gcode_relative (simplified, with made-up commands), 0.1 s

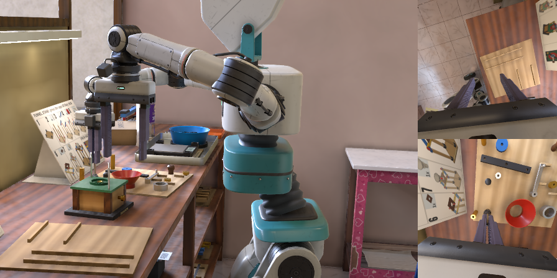R 574 -301 98, 0 0 -100, -96 29 0, 6. L 370 370 274, 0 0 -100, 97 -24 0, 75. Base. Camera 170 1712 573, 1 -98 -19, -100 -1 3

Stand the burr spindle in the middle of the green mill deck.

T1 G91 G1 X-0.1 Y-0.3 Z19.1 A0.0 B0.0 C0.0 S0.2
